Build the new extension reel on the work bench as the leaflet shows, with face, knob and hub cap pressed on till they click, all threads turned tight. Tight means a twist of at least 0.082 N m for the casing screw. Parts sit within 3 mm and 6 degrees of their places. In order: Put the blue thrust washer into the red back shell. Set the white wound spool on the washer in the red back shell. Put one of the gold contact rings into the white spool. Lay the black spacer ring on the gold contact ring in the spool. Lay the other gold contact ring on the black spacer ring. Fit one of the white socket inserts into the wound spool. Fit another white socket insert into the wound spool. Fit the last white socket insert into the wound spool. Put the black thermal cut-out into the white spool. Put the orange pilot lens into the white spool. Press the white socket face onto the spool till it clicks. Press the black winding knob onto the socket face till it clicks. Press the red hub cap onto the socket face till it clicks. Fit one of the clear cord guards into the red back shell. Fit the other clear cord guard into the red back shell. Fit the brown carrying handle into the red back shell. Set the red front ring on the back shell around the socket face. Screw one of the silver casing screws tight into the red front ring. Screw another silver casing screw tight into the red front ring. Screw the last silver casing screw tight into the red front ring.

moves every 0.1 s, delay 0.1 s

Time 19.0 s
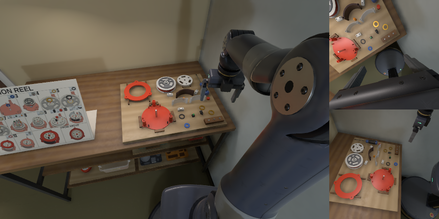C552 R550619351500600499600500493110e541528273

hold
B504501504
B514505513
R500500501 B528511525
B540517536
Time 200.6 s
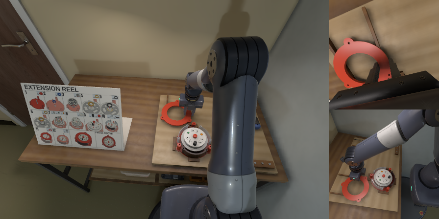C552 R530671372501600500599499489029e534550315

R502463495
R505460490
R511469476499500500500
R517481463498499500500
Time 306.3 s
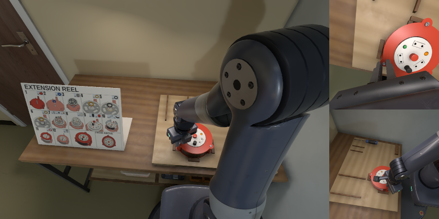C552 R515661325499600500584501554013e529531282

R501500499501445499500
R501500500501445500500
R501500500500444500500
R501500500500445500500
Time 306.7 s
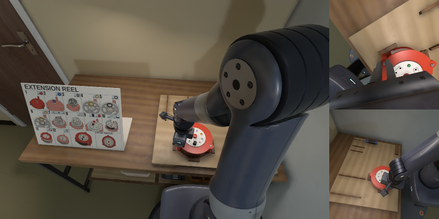C552 R515661325499600499517501599013e529531282

R501500499500445500500
R501499499501445500500
R500499500501445500500
R500500500500445499500
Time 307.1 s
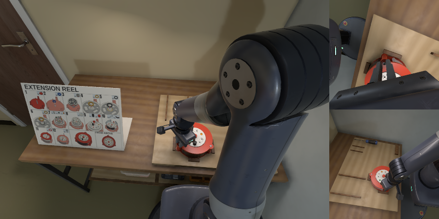C552 R515661325500600499438501579013e529531282

R501500500500445499500
R501499500501445500500
R501499500501449501500
R501500499500468500500
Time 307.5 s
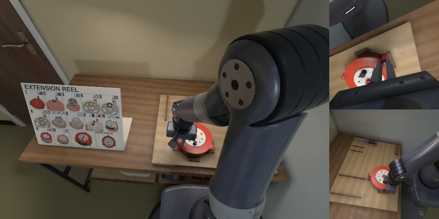C552 R515661325501600499400501508013e529531282

R500500499500489500486
R500500500500498500500
hold
hold
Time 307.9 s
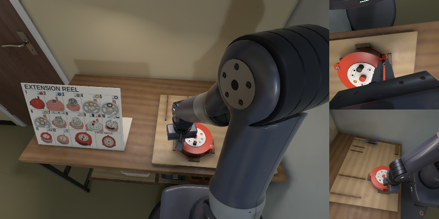C552 R515661325501600499401501489008e529531282

R501500500500505500500
R501500500500525500500
R501500500500547500500
R501500500500557500500
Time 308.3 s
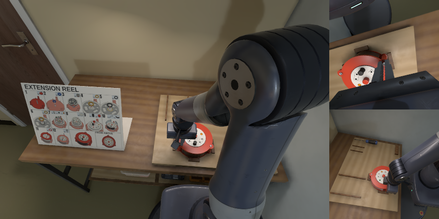C552 R515661325501600499401501514007e529531282

R501500500500560500500
R501500500500559501500
R501500499500560501500
R501500499499559500500
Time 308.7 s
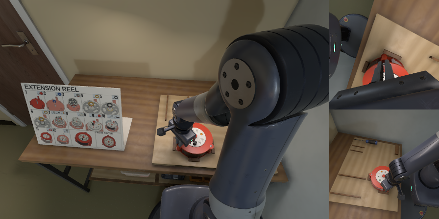C552 R515661325500600499449500586007e529531282

R501500499499559500500
R501500499499560500500
R501500499499560500500
R501500499500559501500
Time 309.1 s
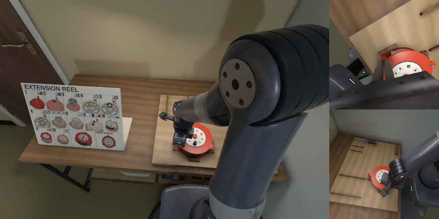C552 R515661325499600499536501593007e529531282

R501500499500559501500
R501500499499560501500
R501500499499560500500
R501500499499559500500
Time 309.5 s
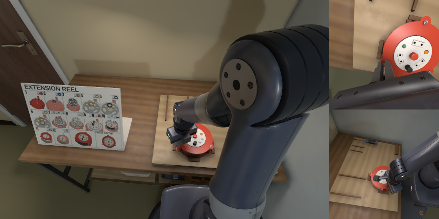C552 R515661325499600501595501530007e529531282

R501500499499558501500
R501500499500560501500
R500500499500560501500
R500500499500559501500
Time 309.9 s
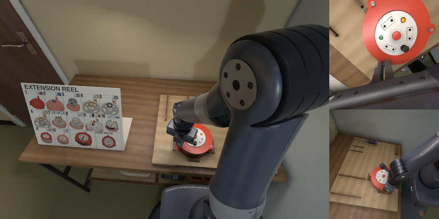C552 R515662325500600501583501445007e529531282

R500500500499560501500
R500500500499560501500
R500500500500560500500
R500500500500559500500
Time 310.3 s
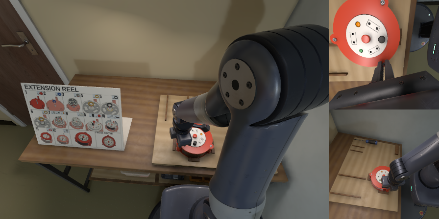C552 R515662325500600500508500400007e529531282

R500500500500559500500
R500500500500559501500
R500500500500556501500
R500500500500534500500
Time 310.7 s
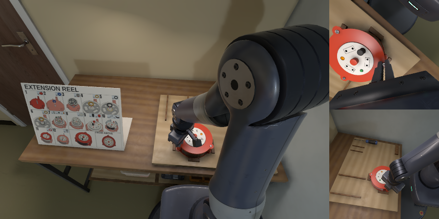C552 R515662325501600500428500431007e529531282

R501499500500512500500
hold
hold
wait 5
R501499500500500500510
